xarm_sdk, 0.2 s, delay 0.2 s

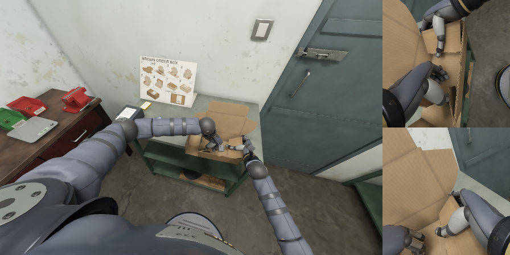R 570 -102 879, 49 71 -50, 83 -56 2, 80, tips 14 0 124, 21 95 125, 4 94 125, -12 95 121, -28 96 107. L 489 12 863, -16 25 -95, -64 71 30, 38, tips 15 -20 124, 21 -70 124, 4 -74 125, -13 -75 122, -27 -77 109. Base. Head 15 50. Camera 123 21 1473, 62 17 -77, 26 -97 0
right.set_servo_cartesian([569.6, -101.9, 879.0, 178.0, -59.9, 57.5])
right.set_gripper_position(704)
right.move_thumb(14.4, -0.1, 123.6)
right.move_index(21.0, 94.9, 125.3)
right.move_middle(4.3, 93.9, 125.0)
right.move_ring(-12.3, 95.0, 121.4)
right.move_little(-28.0, 96.1, 106.6)
left.set_servo_cartesian([489.3, 12.4, 863.1, 162.8, 2.4, -138.8])
left.set_gripper_position(333)
left.move_thumb(14.5, -19.6, 124.0)
left.move_index(21.1, -70.5, 124.1)
left.move_middle(3.6, -74.0, 124.5)
left.move_ring(-12.9, -75.3, 121.9)
left.move_little(-27.4, -76.8, 109.1)
base.move(0.0, 0.0, 0.0)
head.move(15.0, 50.0)

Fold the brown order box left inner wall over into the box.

right.set_servo_cartesian([570.2, -101.9, 877.7, 177.8, -60.3, 57.9])
right.set_gripper_position(706)
right.move_thumb(13.2, -0.3, 123.4)
right.move_index(21.0, 93.9, 125.3)
right.move_middle(4.3, 94.1, 125.0)
right.move_ring(-12.2, 94.4, 121.3)
right.move_little(-27.9, 96.1, 106.6)
left.set_servo_cartesian([484.8, 12.5, 857.0, 162.2, 2.1, -132.0])
left.set_gripper_position(402)
left.move_thumb(16.0, -19.1, 124.0)
left.move_index(21.6, -84.0, 125.9)
left.move_middle(3.7, -76.2, 126.0)
left.move_little(-27.5, -77.4, 109.0)
